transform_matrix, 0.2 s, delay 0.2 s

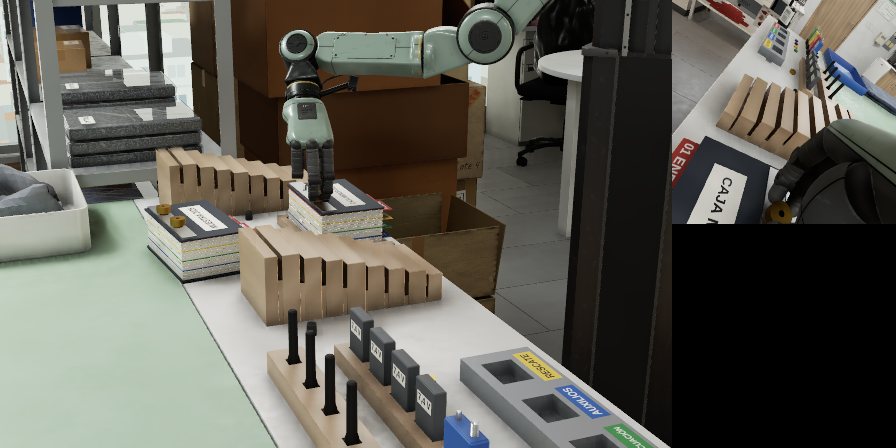R 350 -478 109, 0 1 -100, 82 57 0, 15, tips 20 40 148, 31 74 149, 8 74 150, -13 48 74. Base. Camera 1785 358 583, -83 -46 -31, -48 87 -1
matrix: -0.566 0.824 0.000 0.350 0.824 0.566 0.006 -0.478 0.004 0.004 -1.000 0.109; gripper: 0.015; thumb: 0.020 0.040 0.148; index: 0.031 0.074 0.149; middle: 0.008 0.074 0.150; ring: -0.013 0.048 0.074
base: 0.000 0.000 0.000

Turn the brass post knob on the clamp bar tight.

matrix: 0.025 1.000 -0.005 0.350 1.000 -0.025 0.004 -0.477 0.004 -0.005 -1.000 0.109; gripper: 0.000; thumb: 0.022 0.064 0.139; index: 0.029 0.063 0.146; middle: 0.007 0.062 0.144; ring: -0.013 0.050 0.069
